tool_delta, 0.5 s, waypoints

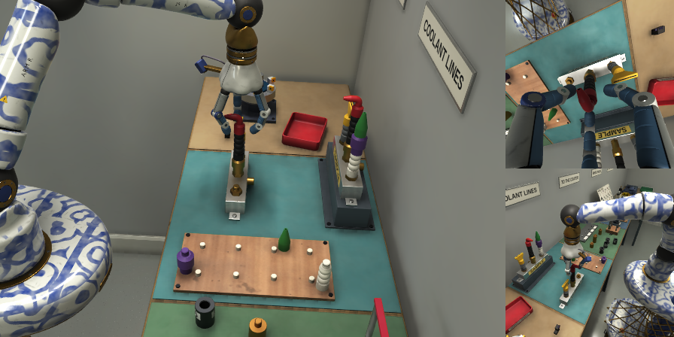R -3 586 927, 0 100 -1, 80 0 60, 49, tips 0 -32 147, 28 16 147, -28 16 147. Base. Camera 760, 3 61 80, 100 -4 0

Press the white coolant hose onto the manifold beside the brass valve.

R428490457499500500498t500501500i498499500m501500500 B500500500
